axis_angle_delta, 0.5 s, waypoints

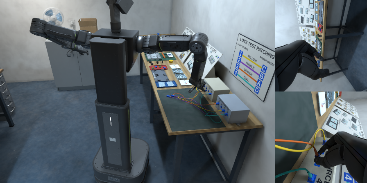R 206 -603 59, 21 -65 -73, 96 29 1, 1, tips 13 30 104, 13 49 105, 5 38 53, -8 36 47, -19 35 43. L 312 386 218, 70 18 -69, -25 97 0, 13, tips 12 -22 104, 13 -58 106, 5 -37 62, -8 -34 56, -18 -33 50. Base. Camera -1170 -445 836, 83 21 -52, 24 -97 -1

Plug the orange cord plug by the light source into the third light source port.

right position: 0.3 -0.9 -0.4; rotation: 0.64 -0.01 -0.77 3.2; gripper: 0.0; thumb: 0.1 1.1 -0.4; index: 0.2 -1.1 -0.4; middle: 0.0 0.0 0.0; ring: 0.0 0.0 0.0; little: 0.0 0.0 0.0
left position: 0.0 0.0 0.0; rotation: -0.35 0.23 0.91 0.4; gripper: 1.3; thumb: 0.0 0.0 0.0; index: 0.0 0.0 0.0; middle: 0.0 0.0 0.0; ring: 0.0 0.0 0.0; little: 0.0 0.0 0.0
base: 0.0 0.0 0.0
